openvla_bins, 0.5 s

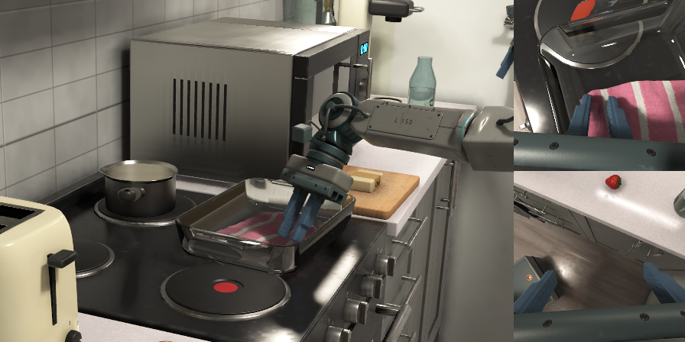R 642 -237 2159, -46 87 17, -15 -26 95, 110. L 56 99 1383, -43 90 -10, -66 -24 71, 20. Camera 1451, 4 -96 -29

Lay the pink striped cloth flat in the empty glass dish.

128 128 128 128 128 128 255 118 103 144 126 179 143 78
